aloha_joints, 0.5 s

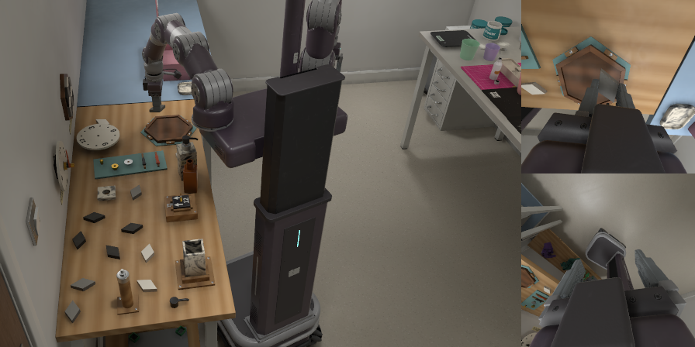R joints 44 4 23 129 0 23 -1, 245 -365 276, 0 0 -100, -68 -73 0, 94. L joints 0 67 12 62 0 39 64, 564 192 96, -1 0 -100, 90 -43 -1, 35. Torso joints 829. Base. Camera -1233 800 1336, 65 -40 -64, -49 -87 5
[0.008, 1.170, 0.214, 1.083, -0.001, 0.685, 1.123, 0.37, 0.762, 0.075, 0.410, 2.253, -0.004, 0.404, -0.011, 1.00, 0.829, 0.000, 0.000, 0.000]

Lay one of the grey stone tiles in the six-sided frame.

[-0.002, 1.312, 0.193, 0.967, 0.002, 0.676, 1.252, 0.29, 0.763, 0.075, 0.410, 2.254, -0.004, 0.404, -0.012, 1.00, 0.830, 0.000, 0.000, 0.000]
